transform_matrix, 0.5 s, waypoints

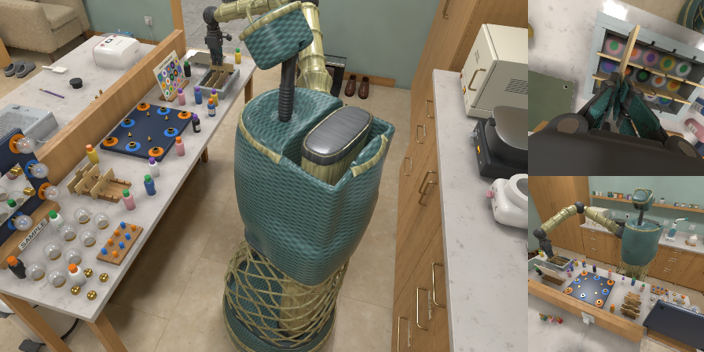R 819 -485 100, -5 -2 -100, -38 93 0, 3. Base. Camera -458 755 1015, 43 -57 -70, -78 -63 2
matrix: -0.924 -0.380 -0.046 0.819 -0.380 0.925 -0.015 -0.485 0.048 0.003 -0.999 0.100; gripper: 0.003
base: 0.000 0.000 0.000

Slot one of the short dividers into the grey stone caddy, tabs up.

matrix: -0.924 -0.380 -0.036 0.821 -0.380 0.925 -0.016 -0.485 0.040 -0.001 -0.999 0.087; gripper: 0.000
